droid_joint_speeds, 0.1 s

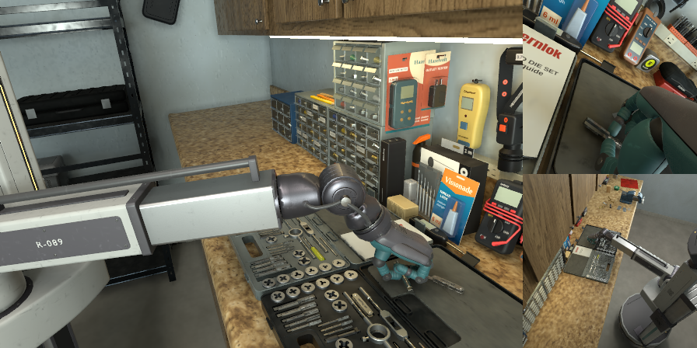R joints -27 95 193 -1 -57 1, 743 366 15, 1 1 -100, 90 43 1, 0, tips 18 37 104, 20 56 103, 6 33 78, -8 29 71, -17 31 61. Torso joints 569. Camera 817 -221 470, -47 80 -37, 87 48 -9

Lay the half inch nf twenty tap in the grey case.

[0.00, 0.05, 0.003, 0.00, -0.05, 0.00, 1.00, 0.000, 0.000, 0.000, 0.000, 0.000, 0.000, 0.000, 0.000, 0.000, 0.000, 0.000, 0.000, 0.000, 0.000, 0.000, 0.000]
